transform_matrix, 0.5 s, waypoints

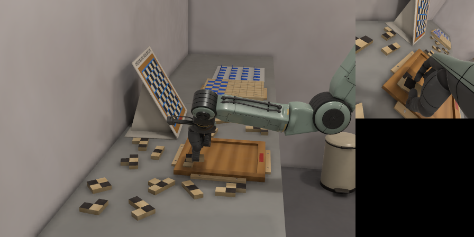R 610 -184 53, 1 -4 -100, -6 -100 4, 12, tips 23 35 129, 24 77 131, 8 54 76, -13 51 68. Base. Camera 693 1118 660, -2 -94 -34, -100 2 0
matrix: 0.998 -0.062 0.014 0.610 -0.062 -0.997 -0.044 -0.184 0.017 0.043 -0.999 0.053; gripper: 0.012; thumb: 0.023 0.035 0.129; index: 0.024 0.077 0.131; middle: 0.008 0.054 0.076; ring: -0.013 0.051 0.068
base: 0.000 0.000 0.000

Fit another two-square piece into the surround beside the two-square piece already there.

matrix: 0.974 -0.225 -0.009 0.587 -0.225 -0.973 -0.048 -0.191 0.002 0.049 -0.999 0.037; gripper: 0.000; thumb: 0.024 0.050 0.122; index: 0.026 0.063 0.124; middle: 0.008 0.054 0.077; ring: -0.013 0.051 0.069
